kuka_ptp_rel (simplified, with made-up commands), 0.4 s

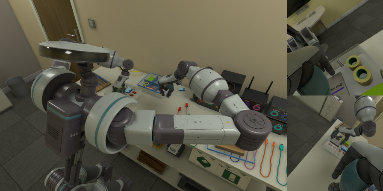R joints 119 65 -89 123 112 -60 -37, 551 -158 204, 1 0 -100, 0 100 0, 2, tips 21 42 153, 24 74 155, 9 54 93. L joints 122 50 -114 108 117 -91 -128, 536 250 37, -1 0 -100, 100 0 -1, 45, tips 21 -13 153, 21 -103 155, 9 -55 93. Torso joints 430. Base. Camera -226 -562 943, 61 46 -65, 57 -82 -5

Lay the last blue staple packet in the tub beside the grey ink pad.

R: PTP_REL {A1 0.04, A2 0.01, A3 0.04, A4 -0.07, A5 0.09, A6 -0.06, A7 -0.07}
R: GRIP(2.4)
L: PTP_REL {A1 -1.86, A2 -5.13, A3 -0.53, A4 -9.98, A5 9.13, A6 -7.95, A7 -4.27}
L: GRIP(45.4)
